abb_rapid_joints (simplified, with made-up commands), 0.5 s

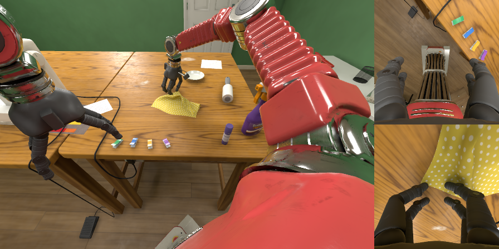R joints -62 136 36 65 -55 56 83, 641 -462 18, 18 4 -98, -21 98 0, 31, tips 18 -24 146, 18 24 146, -18 24 147, -18 -24 147. L joints 101 15 -77 106 -80 102 3, 398 -13 167, 0 0 -100, 0 -100 0, 126, tips 18 74 147, 18 -74 147, -18 -74 147, -18 74 147. Torso joints 415. Camera 94 -55 440, 50 -48 -72, -69 -72 0
T_ROB_R: MoveAbsJ [-62.3,135.7,35.9,65.3,-55.1,55.6,82.6], v10, fine, tool0;
T_ROB_R: g_MoveTo 31.5;
T_ROB_R: Set_thumb [18.0,-23.6,146.3];
T_ROB_R: Set_index [18.4,23.9,146.2];
T_ROB_R: Set_middle [-18.4,23.6,146.9];
T_ROB_R: Set_ring [-18.4,-23.7,146.9];
T_ROB_L: MoveAbsJ [100.5,15.2,-77.1,106.2,-79.6,102.1,2.9], v10, fine, tool0;
T_ROB_L: g_MoveTo 126.1;
T_ROB_L: Set_thumb [18.4,74.0,146.6];
T_ROB_L: Set_index [18.4,-74.1,146.5];
T_ROB_L: Set_middle [-18.4,-74.1,146.5];
T_ROB_L: Set_ring [-18.4,74.1,146.5];
Set_torso [415.3];

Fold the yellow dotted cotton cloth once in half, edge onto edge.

T_ROB_R: MoveAbsJ [-61.8,136.0,35.3,67.2,-55.7,54.5,84.3], v20, fine, tool0;
T_ROB_R: g_MoveTo 1.8;
T_ROB_R: Set_thumb [18.0,-10.1,142.5];
T_ROB_R: Set_index [18.4,5.7,141.1];
T_ROB_R: Set_middle [-18.4,3.6,140.3];
T_ROB_R: Set_ring [-18.4,-3.5,140.3];
T_ROB_L: MoveAbsJ [100.5,15.1,-77.1,106.2,-79.5,102.1,2.9], v10, fine, tool0;
